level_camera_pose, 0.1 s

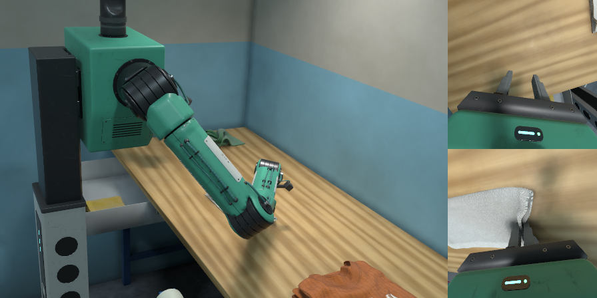R 167 879 1545, -9 98 16, 46 18 -87, 7. L -165 753 1977, 20 98 0, -4 1 -100, 43. Base. Camera 1696, 2 37 93, 100 -6 0
R542720636491598516546518413007 L459688744520598500496501400043 B500500500

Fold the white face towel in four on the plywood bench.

R541719637492599514546517413004
